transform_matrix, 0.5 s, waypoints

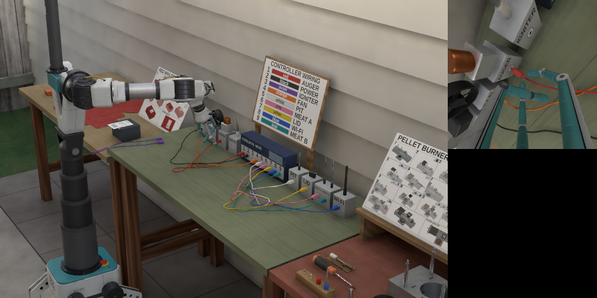R 692 -67 46, 42 3 -91, -90 -6 -42, 49, tips 0 53 154, 17 10 200, -17 10 200. Base. Camera -788 -2753 1330, 45 80 -40, 87 -50 0
matrix: 0.071 -0.905 0.420 0.692 -0.997 -0.063 0.034 -0.067 -0.004 -0.422 -0.907 0.046; gripper: 0.049; thumb: 0.000 0.053 0.154; index: 0.017 0.010 0.200; middle: -0.017 0.010 0.200
base: 0.000 0.000 0.000

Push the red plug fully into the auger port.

matrix: 0.071 -0.905 0.420 0.692 -0.997 -0.063 0.034 -0.067 -0.005 -0.421 -0.907 0.046; gripper: 0.018; index: -0.001 0.000 0.196; middle: 0.001 0.000 0.196
